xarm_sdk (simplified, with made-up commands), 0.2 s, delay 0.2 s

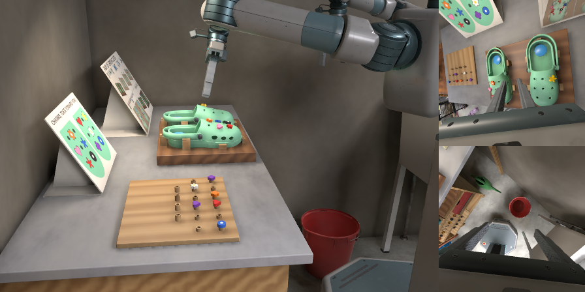R 507 -124 248, 0 0 -100, 0 -100 0, 128. L 578 455 182, -19 38 -90, 82 -45 -36, 30. Base. Camera -581 1276 501, 75 -57 -34, -60 -80 0
right.set_servo_cartesian([507.0, -124.3, 248.2, 180.0, 0.2, 0.0])
right.set_gripper_position(850)
left.set_servo_cartesian([577.8, 455.4, 181.7, -158.0, -12.9, 56.0])
left.set_gripper_position(202)
base.move(0.0, 0.0, 0.0)

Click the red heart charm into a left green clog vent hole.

right.set_servo_cartesian([507.0, -124.2, 248.2, 180.0, 0.1, 0.0])
left.set_servo_cartesian([481.9, 516.9, 176.4, -162.6, -9.8, 57.1])
base.move(0.0, -0.1, 0.0)
